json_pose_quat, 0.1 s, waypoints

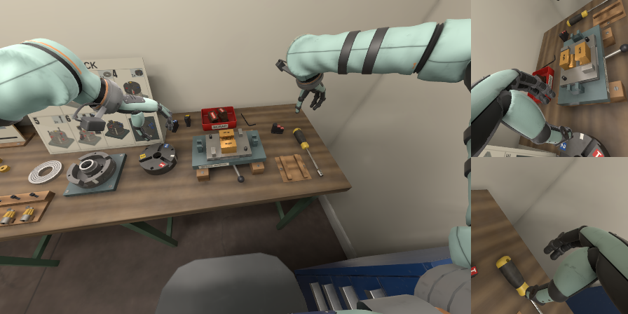R 579 -292 168, 0 0 -100, 29 -96 0, 52, tips 13 7 104, 20 72 106, 5 72 105. L 472 162 198, 0 0 -100, -65 76 0, 46, tips 13 -10 105, 20 -69 105, 5 -69 105. Base. Camera 155 -7 491, 59 -7 -80, -9 -100 2
{"right": {"position": [0.579, -0.292, 0.168], "rotation": [0.000, -0.989, -0.148, 0.001], "gripper": 0.052, "thumb": [0.013, 0.007, 0.104], "index": [0.020, 0.072, 0.106], "middle": [0.005, 0.072, 0.105]}, "left": {"position": [0.472, 0.162, 0.198], "rotation": [0.001, 0.348, -0.937, 0.001], "gripper": 0.046, "thumb": [0.013, -0.010, 0.105], "index": [0.020, -0.069, 0.105], "middle": [0.005, -0.069, 0.105]}, "base": [0.000, 0.000, 0.000]}

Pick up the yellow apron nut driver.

{"right": {"position": [0.593, -0.324, 0.123], "rotation": [-0.002, -0.997, -0.074, -0.001], "index": [0.020, 0.071, 0.106], "middle": [0.005, 0.073, 0.105]}, "left": {"position": [0.470, 0.167, 0.198], "rotation": [0.002, 0.367, -0.930, 0.001], "thumb": [0.013, -0.011, 0.105], "middle": [0.006, -0.069, 0.105]}, "base": [0.000, 0.000, -0.001]}
